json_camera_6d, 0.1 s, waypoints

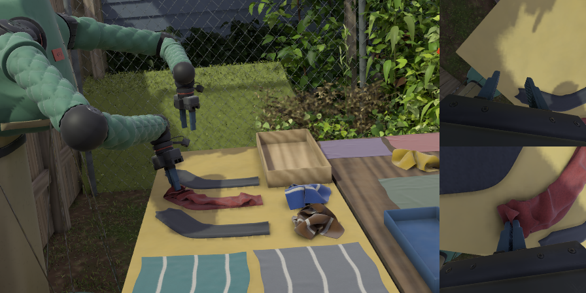R -145 134 1969, 31 95 -1, 62 -21 -76, 3. L -121 -80 2315, 7 96 28, 61 18 -77, 50. Base. Camera 679, -8 -96 -27
{"right": {"position": [-0.145, 0.134, 1.969], "rotation": [0.725, -0.230, 0.649, 0.615, -0.206, -0.761], "gripper": 0.003}, "left": {"position": [-0.121, -0.080, 2.315], "rotation": [0.791, -0.224, 0.570, 0.608, 0.177, -0.774], "gripper": 0.050}, "base": [0.000, 0.000, 0.000]}

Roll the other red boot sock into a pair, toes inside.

{"right": {"position": [-0.144, 0.127, 1.965], "rotation": [0.719, -0.233, 0.655, 0.661, -0.065, -0.748], "gripper": 0.000}, "left": {"position": [-0.121, -0.080, 2.316], "rotation": [0.791, -0.225, 0.569, 0.608, 0.174, -0.775], "gripper": 0.050}, "base": [0.000, 0.000, 0.000]}
